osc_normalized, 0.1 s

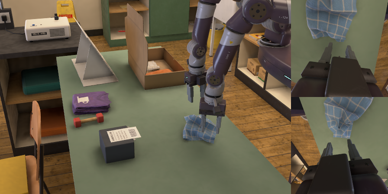R 403 -171 106, -6 -1 -100, 98 18 -6, 50. L 418 19 66, 1 1 -100, -90 43 -1, 45. Base. Camera 926 1085 815, -20 -86 -47, -97 23 -1

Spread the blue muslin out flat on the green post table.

[0.000, 0.000, 0.000, 0.000, 0.000, 0.000, -0.07, 0.019, -0.009, -0.031, -0.009, -0.021, -0.010, 0.04, 0.000, 0.000, 0.000]
